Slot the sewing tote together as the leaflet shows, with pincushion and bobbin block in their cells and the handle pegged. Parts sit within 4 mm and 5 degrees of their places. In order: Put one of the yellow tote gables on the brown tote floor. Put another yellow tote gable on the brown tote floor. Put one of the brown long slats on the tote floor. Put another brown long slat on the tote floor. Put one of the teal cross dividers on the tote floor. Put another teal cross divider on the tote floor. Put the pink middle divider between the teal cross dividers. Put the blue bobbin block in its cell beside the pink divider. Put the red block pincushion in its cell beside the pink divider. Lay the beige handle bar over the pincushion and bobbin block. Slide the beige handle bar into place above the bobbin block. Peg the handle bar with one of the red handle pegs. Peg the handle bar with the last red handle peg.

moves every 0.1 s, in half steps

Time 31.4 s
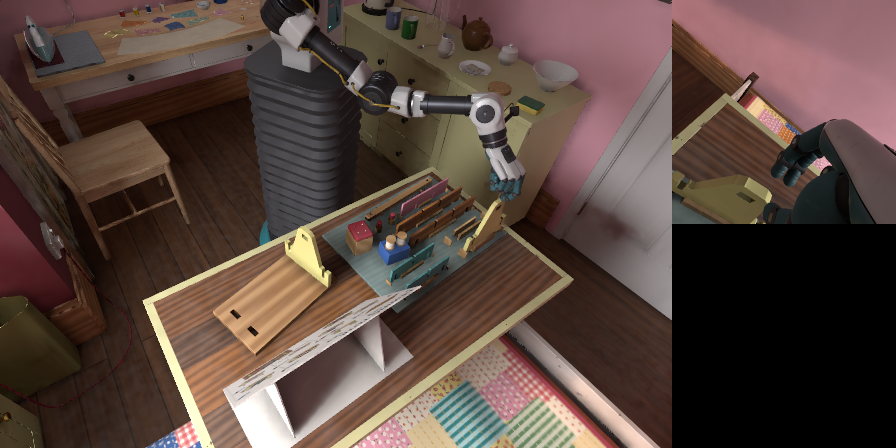C548 R613683450499600500562500421023t515528624i523566626m506566625r490540566l478539559e531648512

hold
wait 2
R500498503
hold
R499498501
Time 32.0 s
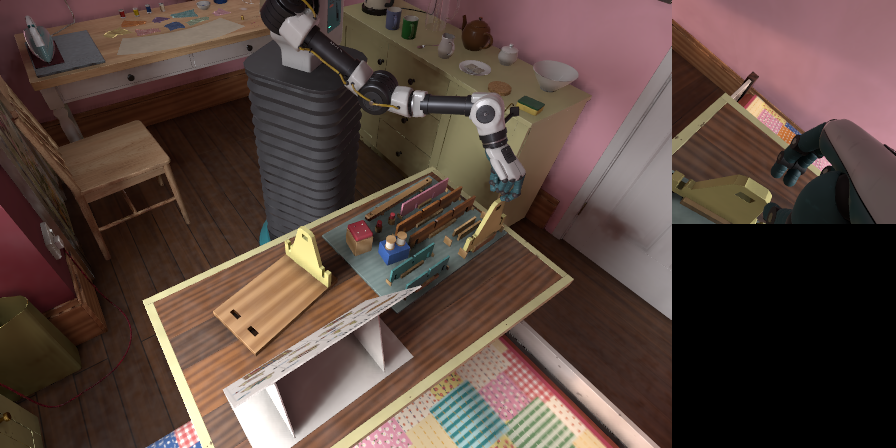C548 R613683450499600500562500421023t515528624i523566626m506566625r490540566l478539559e531648512

hold
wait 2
R500518503
R501542501
R500558500
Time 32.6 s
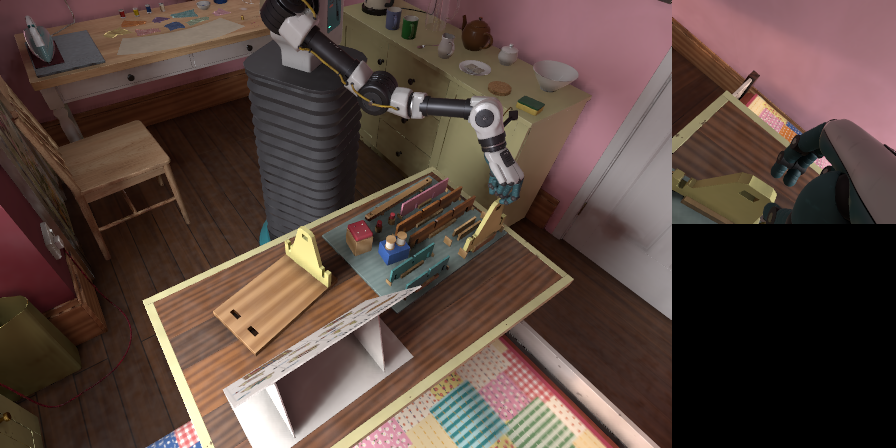C548 R613688450499600500562500422023t515528624i523566626m506566625r490540566l478539559e531649512

R500558500
R499558501
R498554504
R498544504
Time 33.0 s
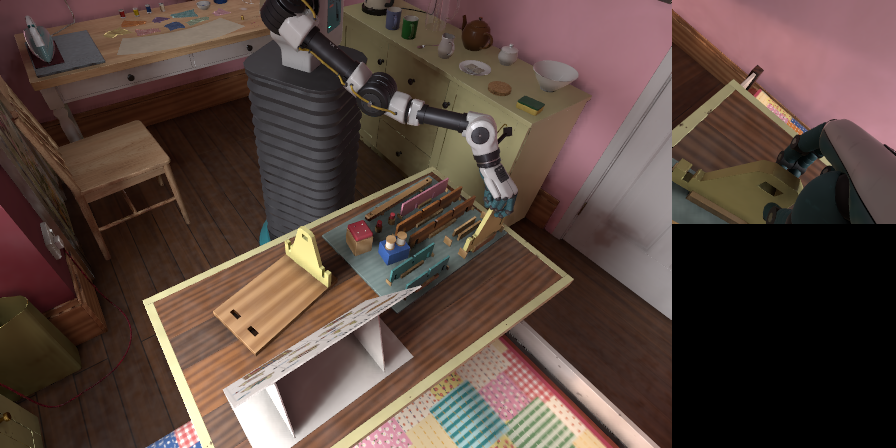C548 R613700449499600500562501422023t515528624i523566626m506566625r490540566l478539559e530649511

R498532504
R499516501
hold
hold
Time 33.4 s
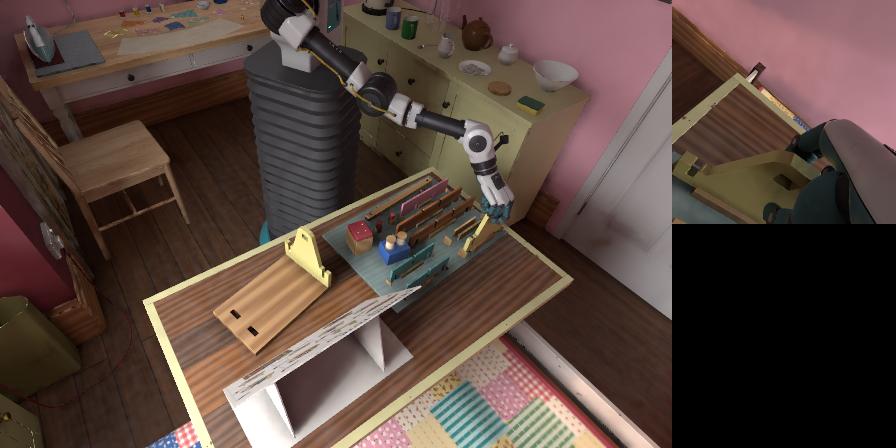C548 R613705449499600500562500422023t515528624i523566626m506566625r490540566l478539559e530649511

hold
R498496504
hold
Rt501506500i498494500m498493500
Rt502515499i498490499m498489499
Ri498489498m499489498
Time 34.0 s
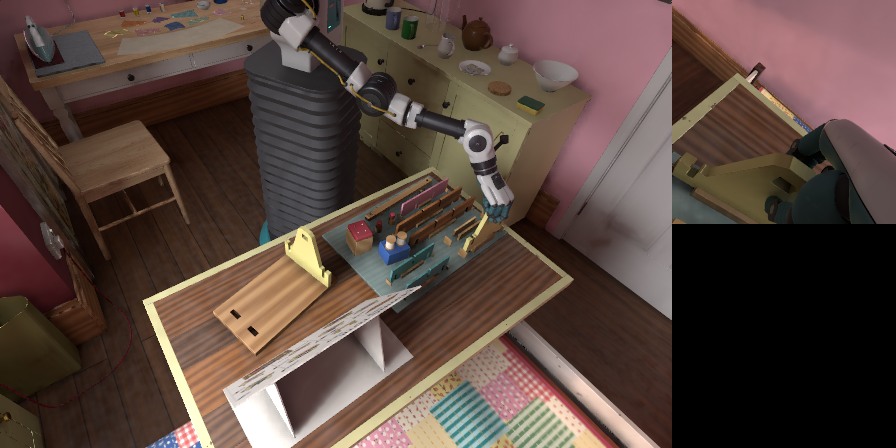C548 R613705449499600500562500421011t516534624i522560625m504560625r490540566l478539559e530649511

Rt501510499i499489497m500492498
Rt501516496i499487496m500487495
Rt502523493i499487496
Rt502530489i499486495
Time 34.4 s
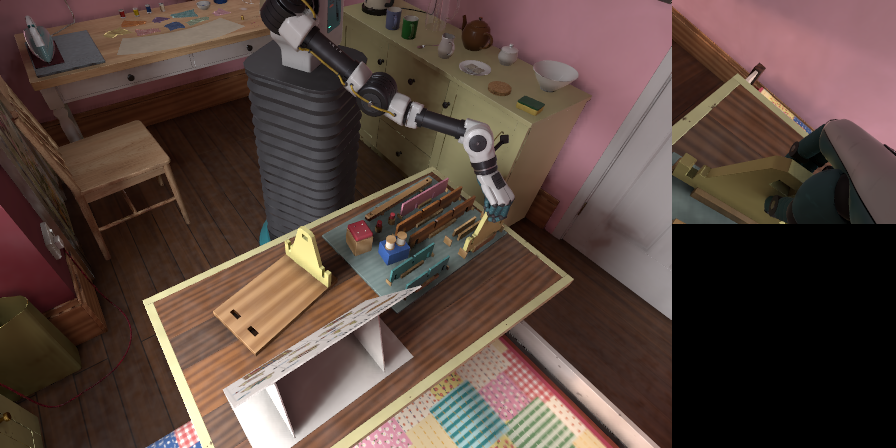C548 R613704450499600500562500422007t516535626i522557625m503557626r490540566l478539559e530649511

Rt503535484i498484493
Rt503537483i498483492
Rt503538482
hold
hold
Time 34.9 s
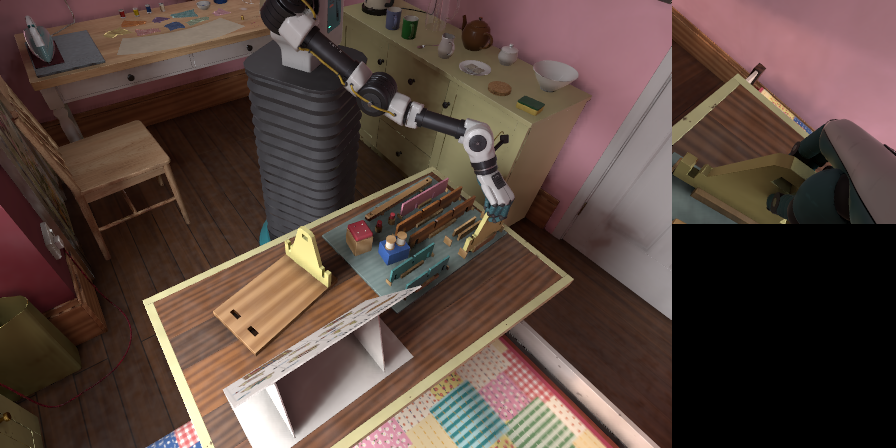C548 R613704450500600500562500422006t515538625i520559626m503559626r490540566l478539559e530649511

R497472503
R497444503
R500416503
R500406503
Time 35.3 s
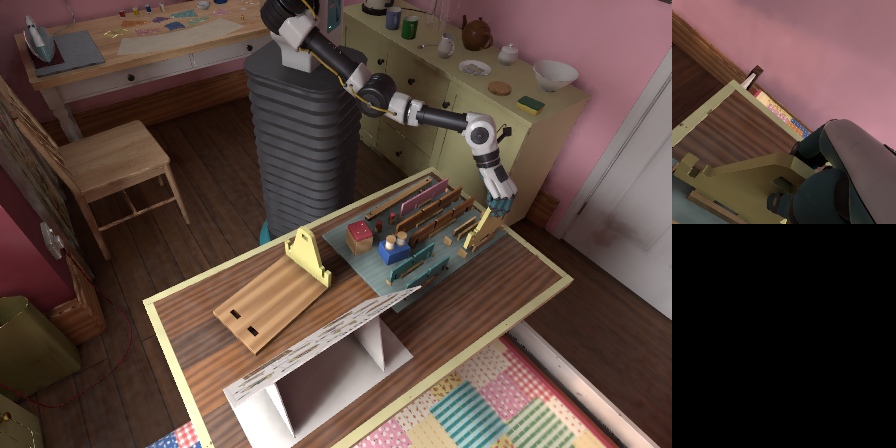C548 R613698449499600500562500422006t515538625i520559626m503559627r490540566l478539559e530650512

R500410503
R500424503
R498456504
R500478503
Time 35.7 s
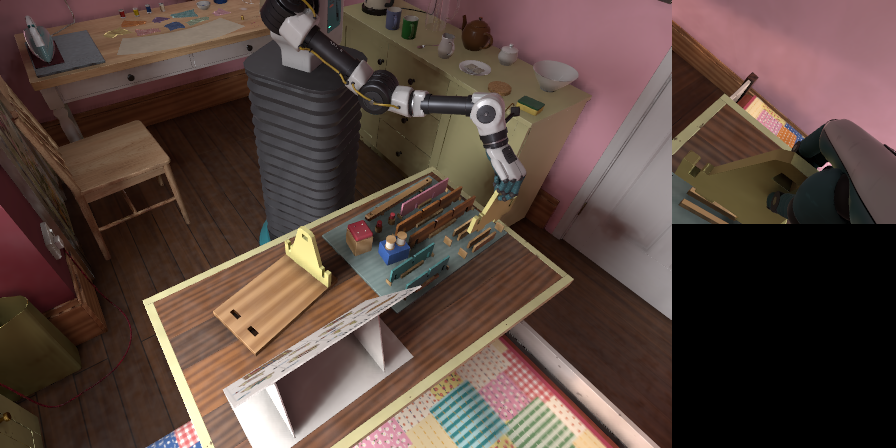C548 R613682449500600500562500421006t515539625i520560626m502559626r490540566l478539559e531648511

hold
hold
B499499500
B497495501
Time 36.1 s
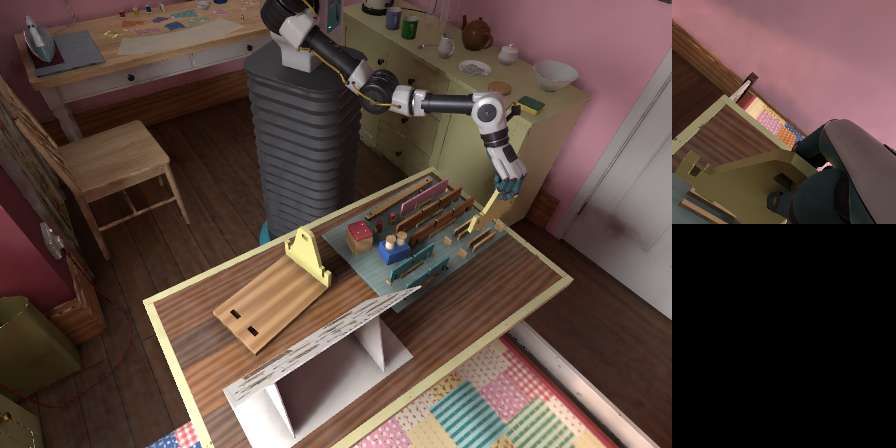C548 R613682449499600500562500421006t515539625i520560626m502559626r490540566l478539559e531647511

B493489502
B488483504
B485477505
B482472506
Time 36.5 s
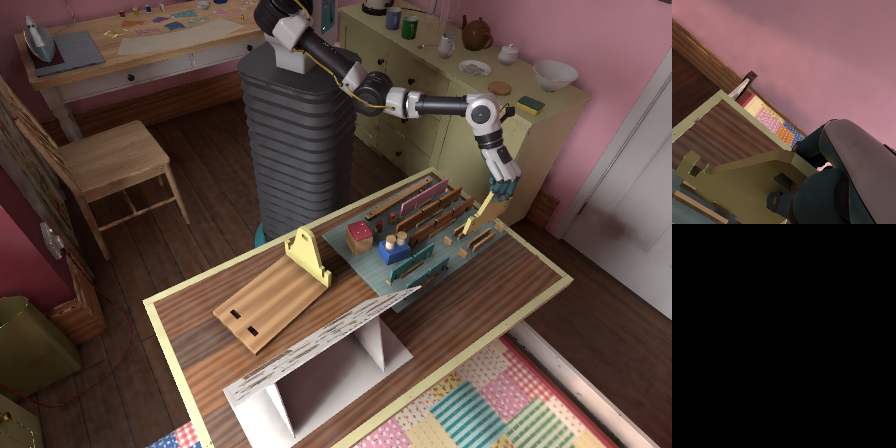C548 R609682448499600500563500422006t515539625i520560626m502559626r490540566l478539559e525648508

B479468507
B476465507
B474462508
B473460509
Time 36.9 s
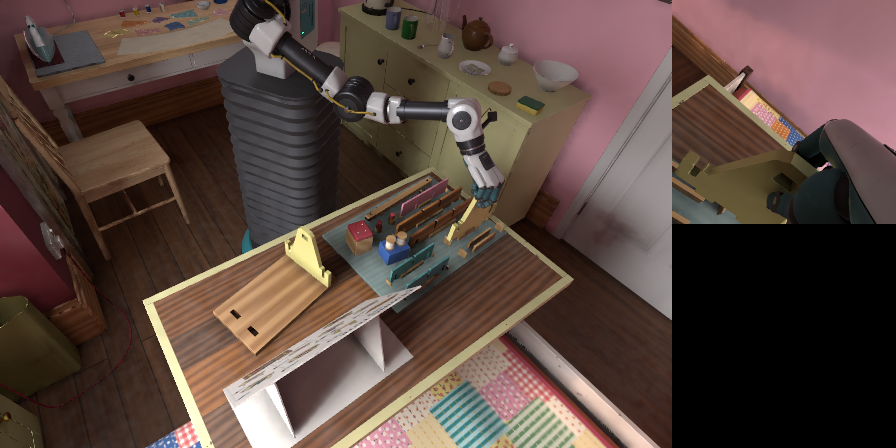C548 R595682441499600500564500423006t515539625i520560626m502559626r490540566l478539559e511648500

B473459509
R500496503 B472457509
B472458509
B474461508
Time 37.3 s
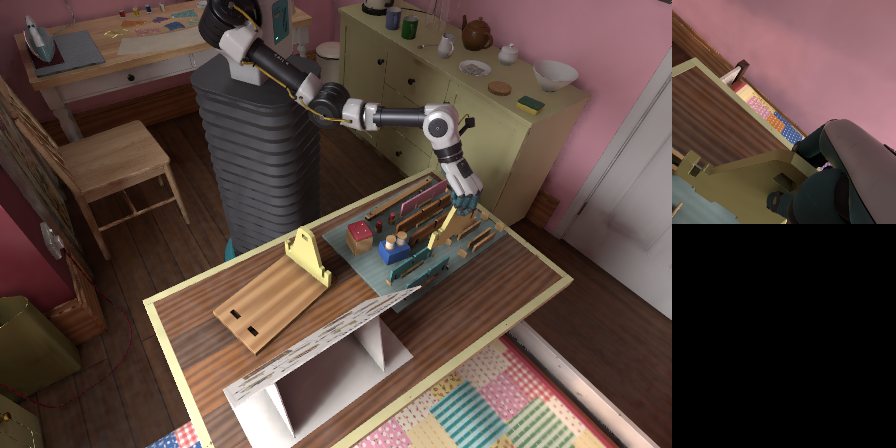C548 R580682433499600500566500425006t515539625i520560626m502559626r490540566l478539559e495647490

B475463508
B477465507
B480469506
B483474505
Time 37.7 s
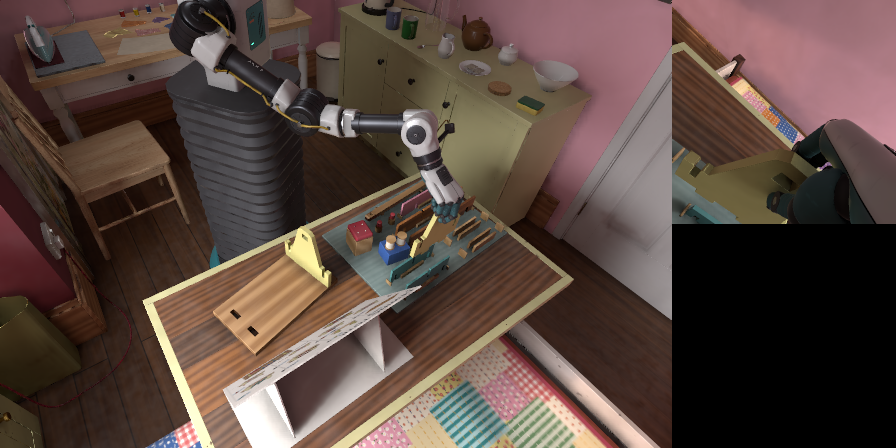C548 R568682427500600500568500427006t515539625i520560626m502559626r490540566l478539559e482647482

B486479505
B490485504
B494490502
hold
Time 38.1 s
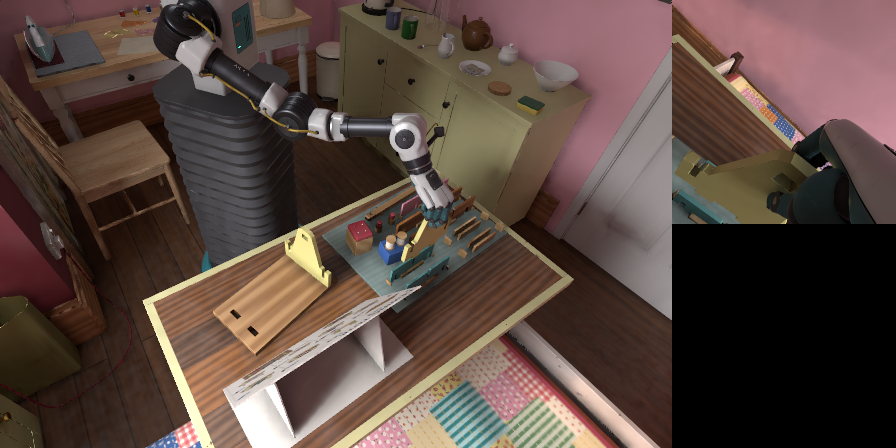C548 R562682423500600500569500427006t515539625i520560626m502559626r490540566l478539559e476647478

hold
hold
hold
hold
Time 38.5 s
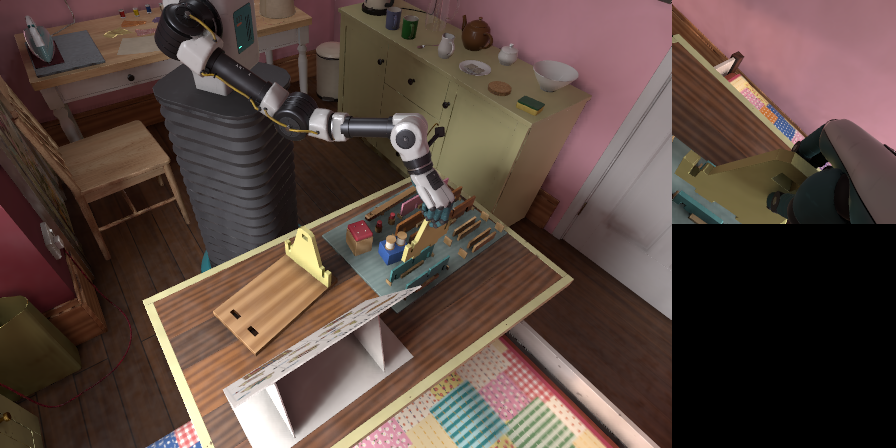C548 R563682424499600500569500427006t515539625i520560626m502559626r490540566l478539559e476647478

hold
hold
hold
hold
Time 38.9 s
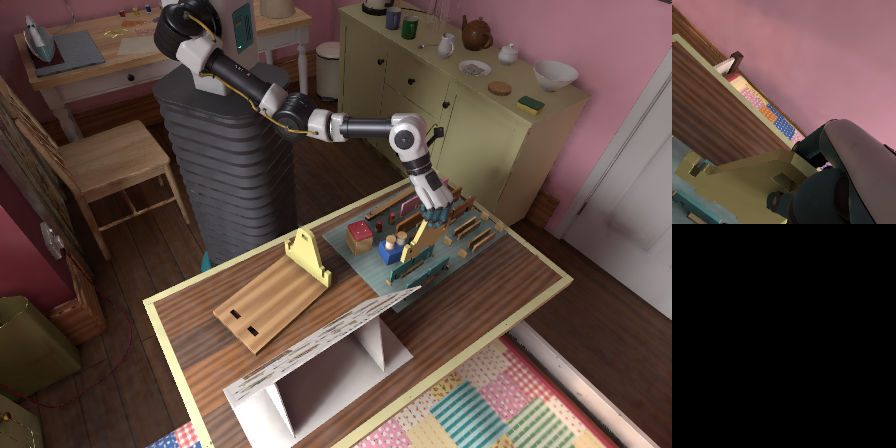C548 R562682423499600500569500427006t515539625i520560626m502559626r490540566l478539559e475647478

R498490504
R497464503
R496434501
R482406495500492500500
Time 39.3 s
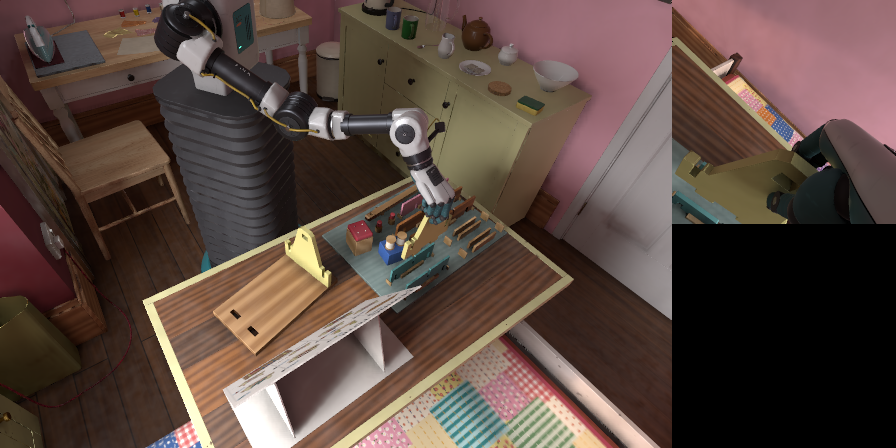C548 R562677423500600500569500427006t515539625i520560626m502559626r490540566l478539559e476646477

R461402488500484500500
R434418474500472500500
R415444468500464500500
R405462463500460500500
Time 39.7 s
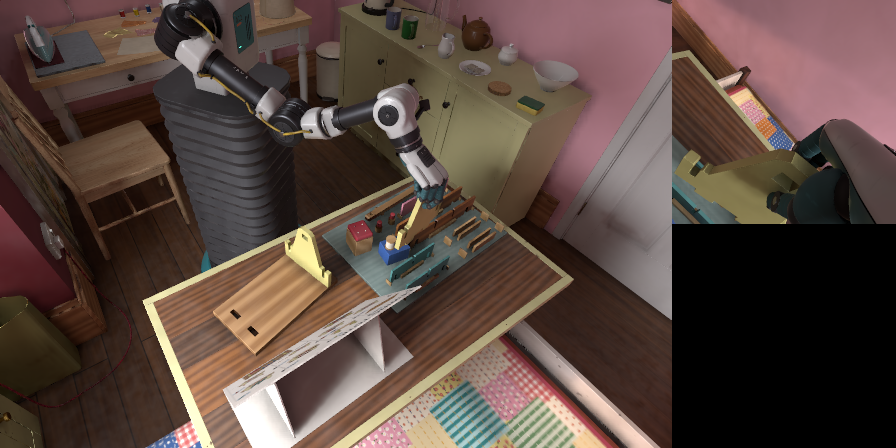C548 R551661419500600499580500440006t515539625i520560626m502559627r490540566l478539559e472649471

R404470462503460500500
R405474463503458500500
R404474462501458501500
R405474463500458500500
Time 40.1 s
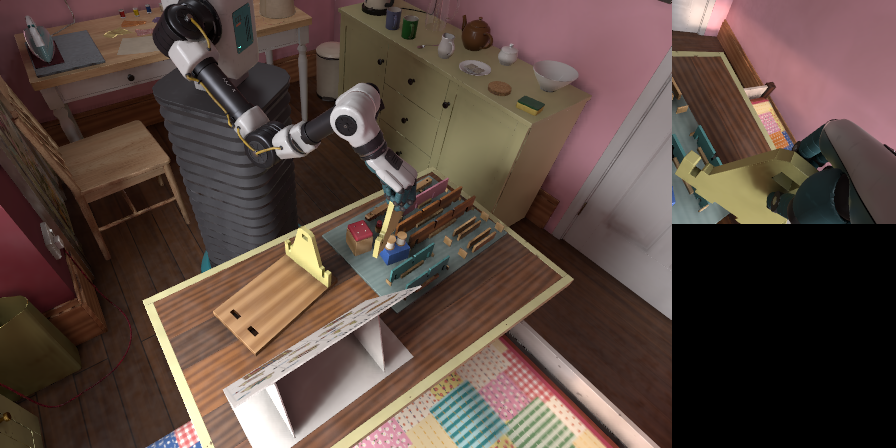C548 R533657411500600500593500464006t515539625i520560626m502559627r490540566l478539559e458655456

R402474463500458500500
R402476463503458500500
R402478460503458500500
R404486462503460500500
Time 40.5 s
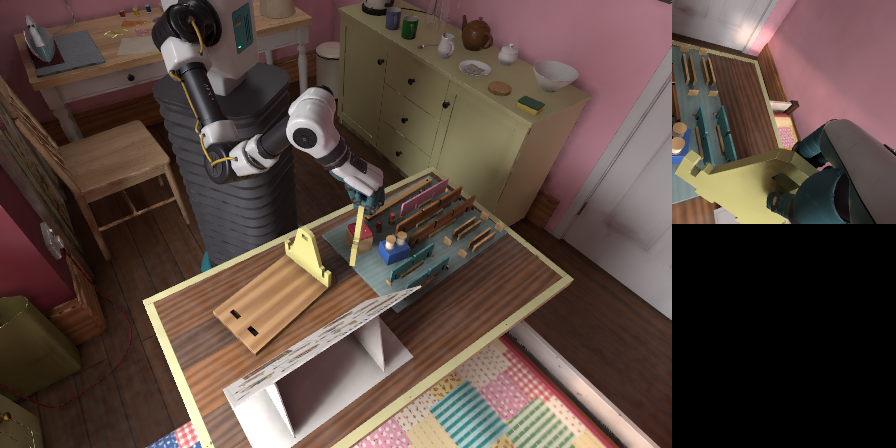C548 R514652403501600500600499492006t515539625i520560626m502559627r490540566l478539559e437653437

R405494463503460500500
R403502465503458500500
R405508463503458500500
R404516462501460499500
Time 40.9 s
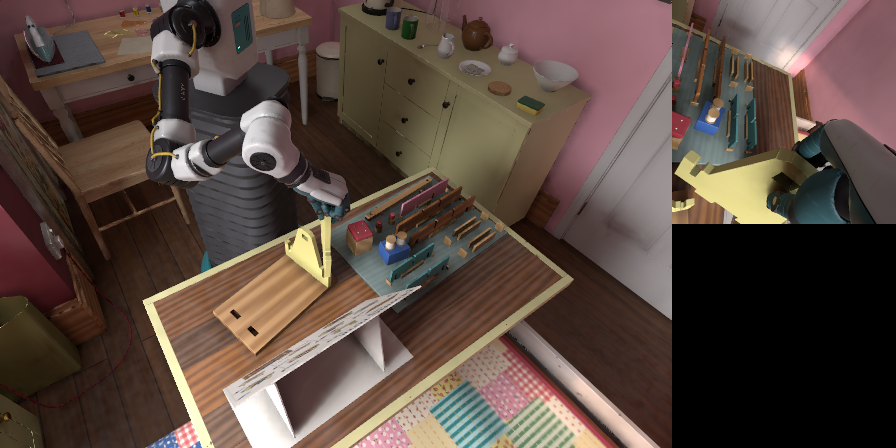C548 R495653395500600500598500520006t515539625i520560626m502559627r490540566l478539559e411642423

R404520462501460499500
R404522462501460499500
R404522462501460499500
R405522463501460499500
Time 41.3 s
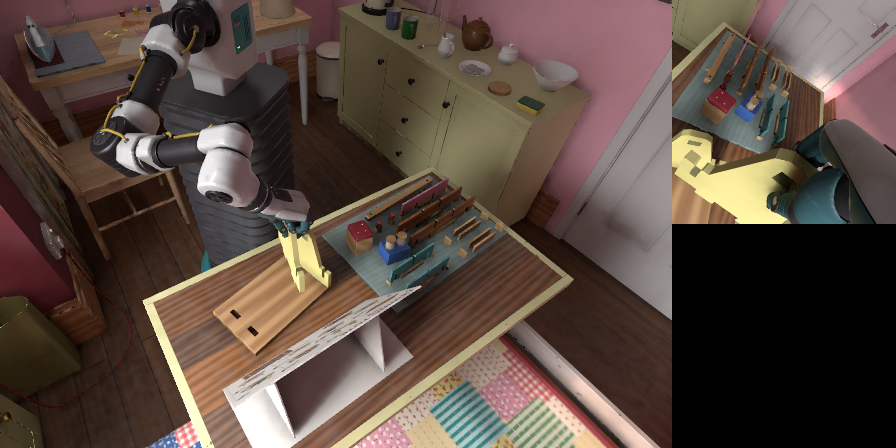C548 R478658389501600501590499543006t515539625i520560626m502559627r490540566l478539559e393627419

R405522463503460500500
R405526463501460501500
R408536463500460500500
R417556468500464500500
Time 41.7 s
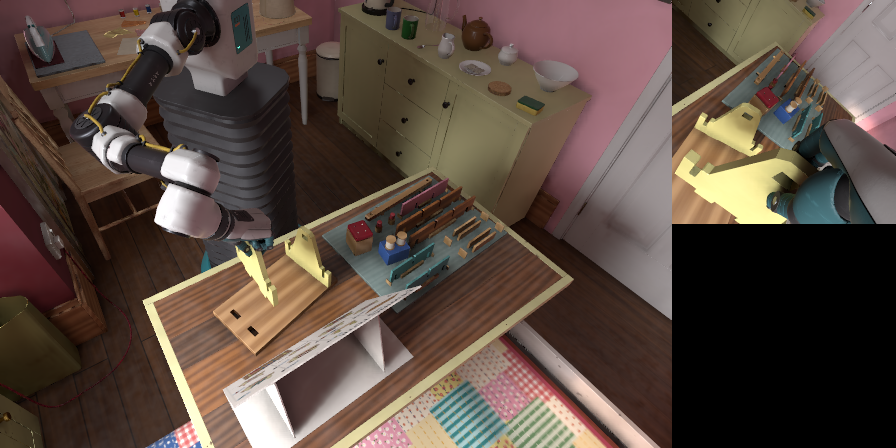C548 R458664379501600502573498569006t515539625i520560626m502559627r490540566l478539559e388621418

R431578477501470501500
R455598487501480501500
R477608497
R496604504
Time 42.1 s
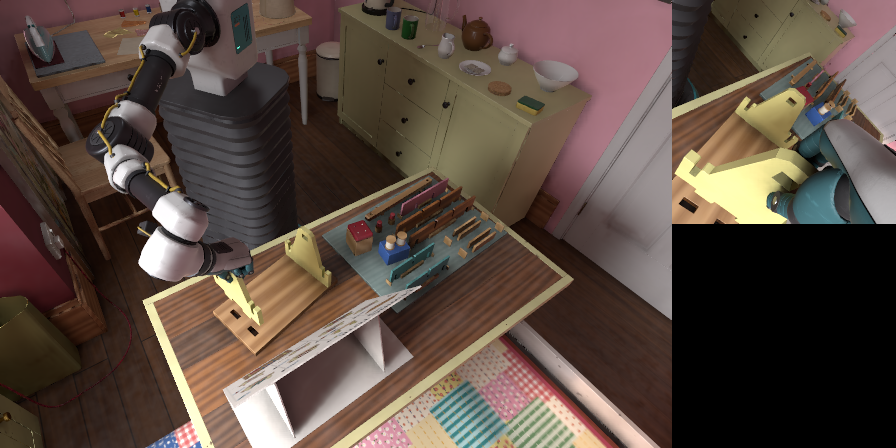C548 R448683375502600503562497578006t515539625i520560626m502559627r490540566l478539559e393631420

R500592506
R501570504
R500550506
R500526506499498501500
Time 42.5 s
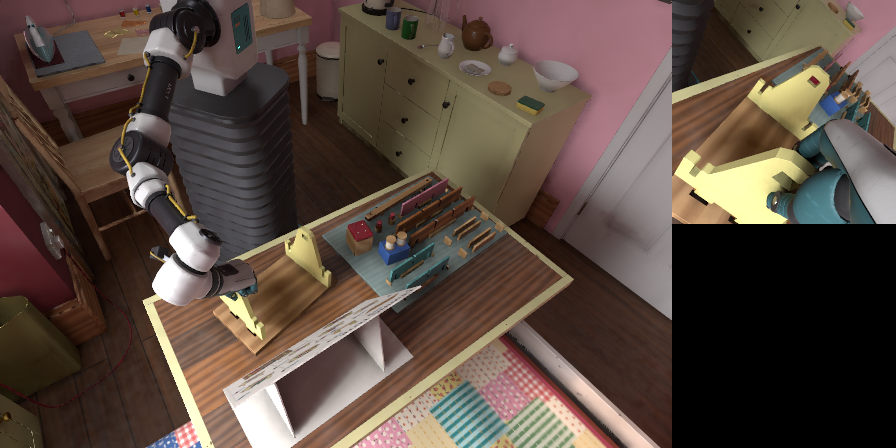C548 R448699375501600503562497578006t515539625i520560626m502559627r490540566l478539559e399640423

hold
hold
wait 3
R498494504
R498492504
